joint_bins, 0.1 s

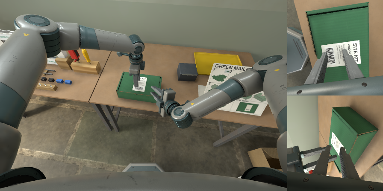R joints 74 31 -128 129 -20 -78 37, 557 -57 146, 82 37 -44, -50 8 -86, 26. L joints 87 14 -112 81 91 -67 -31, 643 38 115, 0 0 -100, 99 -16 0, 41. Torso joints 807. Base. Head 0 56. Camera 128 -1 739, 55 0 -83, 0 -100 0

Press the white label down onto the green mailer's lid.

129 132 136 135 135 127 120 131 135 134 127 137 129 128 129 160 128 128 128 128 128 128
